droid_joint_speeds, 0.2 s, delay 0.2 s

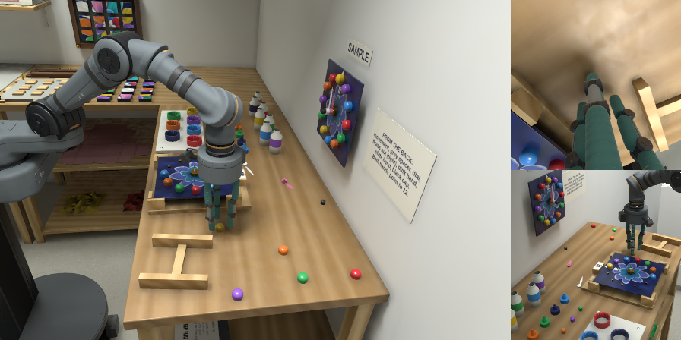R joints -3 31 44 73 -20 74 -59, 613 -206 21, 1 0 -100, 16 -99 0, 37. Torso joints 644. Camera 551 -884 591, 18 83 -52, 98 -17 6

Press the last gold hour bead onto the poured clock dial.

[0.00, 0.00, 0.02, 0.00, 0.01, -0.03, 0.01, 0.71, 0.000]
